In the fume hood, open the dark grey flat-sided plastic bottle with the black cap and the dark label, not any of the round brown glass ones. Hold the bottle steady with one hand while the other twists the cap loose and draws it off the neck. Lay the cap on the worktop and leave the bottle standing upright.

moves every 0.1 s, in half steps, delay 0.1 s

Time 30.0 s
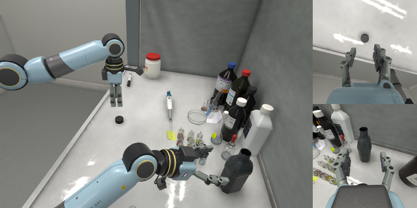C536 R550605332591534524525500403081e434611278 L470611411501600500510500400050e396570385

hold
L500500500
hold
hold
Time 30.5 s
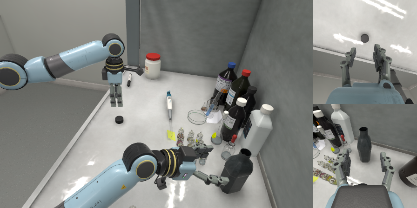C536 R551605332591534524525500403081e434611278 L470611411501600500510500400050e396570385

done
